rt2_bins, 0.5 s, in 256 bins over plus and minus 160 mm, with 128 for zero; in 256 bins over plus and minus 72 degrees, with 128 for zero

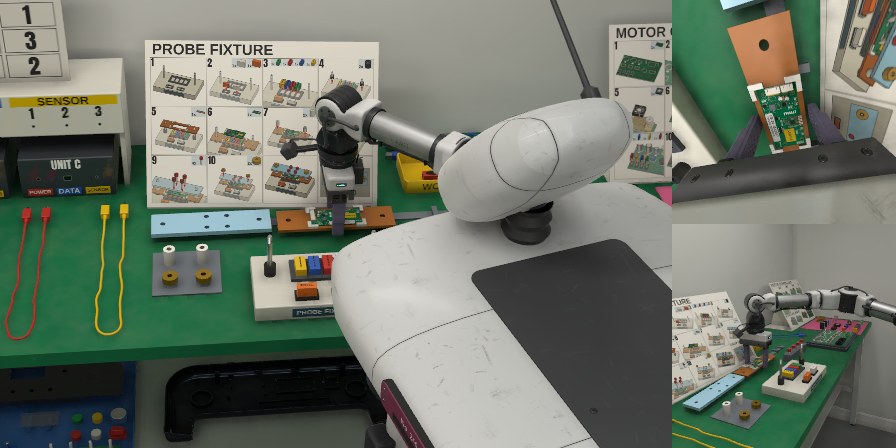R 850 -66 21, 0 0 -100, 97 -25 0, 65. Camera -642 568 1205, 74 -32 -60, -37 -93 3

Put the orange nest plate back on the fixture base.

0 128 128 126 128 128 128 198
